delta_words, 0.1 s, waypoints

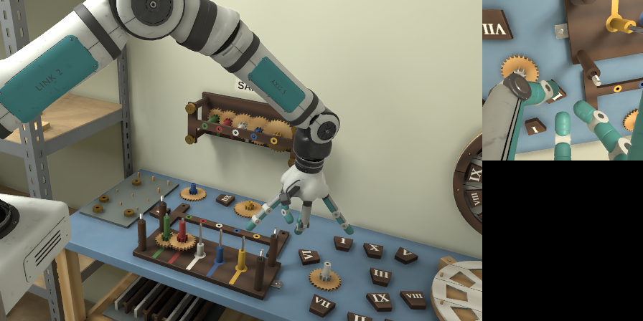R 160 539 826, -4 100 7, -7 -8 99, 25, tips 0 -21 147, 112 -37 129, 12 16 146, -12 17 146, -111 -36 131. Base. Camera 688, 3 43 90, 100 -6 0

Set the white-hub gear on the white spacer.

R right 66 down 20 near 14 tipnear 3 cw 11 tipright 1 close 1t500501500i500500500m499499499r500500500l498500498
